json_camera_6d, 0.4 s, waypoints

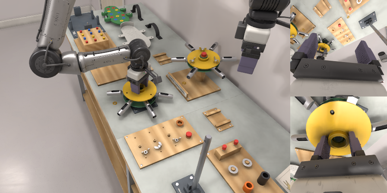R -23 -42 1039, 0 73 68, -57 56 -60, 48. L 280 -106 674, -1 73 68, -37 63 -68, 94. Base. Camera 756, 0 -73 -68
{"right": {"position": [-0.023, -0.042, 1.039], "rotation": [0.822, 0.391, -0.413, -0.569, 0.561, -0.601], "gripper": 0.048}, "left": {"position": [0.280, -0.106, 0.674], "rotation": [0.929, 0.255, -0.269, -0.371, 0.629, -0.683], "gripper": 0.094}, "base": [0.000, 0.000, 0.000]}

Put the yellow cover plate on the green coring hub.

{"right": {"position": [-0.022, -0.043, 1.039], "rotation": [0.822, 0.390, -0.415, -0.569, 0.560, -0.602], "gripper": 0.038}, "left": {"position": [0.280, -0.106, 0.675], "rotation": [0.929, 0.255, -0.269, -0.371, 0.629, -0.683], "gripper": 0.094}, "base": [0.000, 0.000, 0.000]}
